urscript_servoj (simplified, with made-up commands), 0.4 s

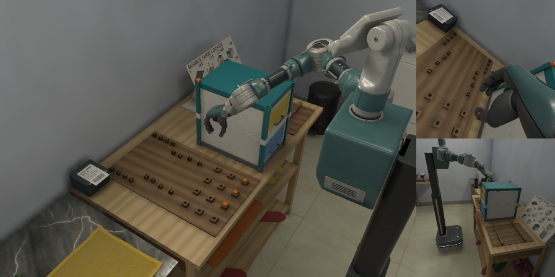R joints 85 49 -103 110 42 -63 79, 566 -134 1070, 1 0 -100, 100 -3 1, 30, tips 15 24 124, 24 69 126, 6 70 125, -10 40 66, -21 39 59. Torso joints 878. Base. Camera -49 857 2010, 42 -64 -64, -83 -55 0
servoj([1.4762, 0.8493, -1.8041, 1.9162, 0.7291, -1.0948, 1.3749])
rq_move(174)
set_thumb([0.015, 0.024, 0.124])
set_index([0.024, 0.069, 0.126])
set_middle([0.006, 0.070, 0.125])
set_ring([-0.010, 0.040, 0.066])
set_little([-0.021, 0.039, 0.059])
set_torso([0.878])
set_base([0.000, 0.000, 0.0000])

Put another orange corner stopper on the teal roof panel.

servoj([1.3447, 0.8121, -1.8554, 2.0311, 0.5468, -1.0071, 1.3603])
set_index([0.023, 0.069, 0.125])
set_middle([0.006, 0.069, 0.125])
